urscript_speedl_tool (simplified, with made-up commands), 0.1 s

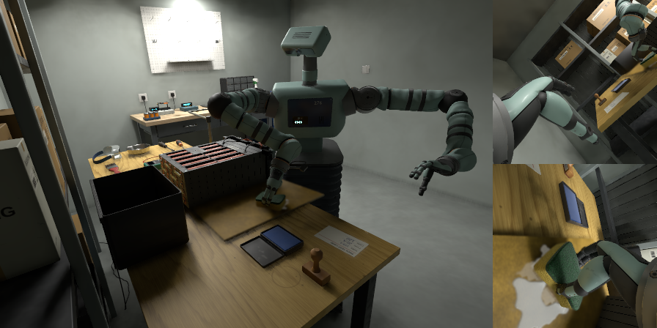R 54 437 812, -28 95 14, -43 0 -90, 41, tips 13 7 105, 17 62 105, 3 60 105. L 500 358 714, -67 64 -38, 55 77 32, 81, tips 13 10 103, 18 -89 104, 3 -90 105. Camera 1269, -2 34 94, 100 6 0

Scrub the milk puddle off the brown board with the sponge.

right: speedl(in_tool([-0.070, -0.094, 0.026, 0.00, 0.00, 0.00]), a=5)
right: rq_move(171)
right: set_thumb([0.000, 0.000, 0.000])
right: set_index([0.000, 0.000, 0.000])
right: set_middle([0.000, 0.000, 0.000])
left: speedl(in_tool([0.000, 0.000, 0.000, 0.00, 0.00, 0.00]), a=5)
left: rq_move(0)
left: set_thumb([0.000, 0.000, 0.000])
left: set_index([0.000, 0.000, 0.000])
left: set_middle([0.000, 0.000, 0.000])
